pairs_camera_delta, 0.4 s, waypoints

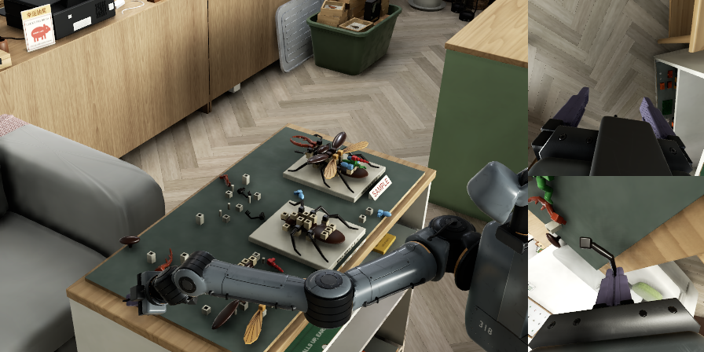R -313 297 1805, -56 28 78, 8 96 -28, 5. L 168 689 1539, -2 84 54, -55 -46 70, 94. Base. Camera 2110, 2 -84 -54

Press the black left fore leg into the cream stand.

R: position x=+22 y=-27 z=+8 rotation rx=-3.6 ry=+3.6 rz=-1.0 grip=-5 | L: position x=+1 y=+0 z=+0 | base forward=+0 left=+0 turn_left=+0.0
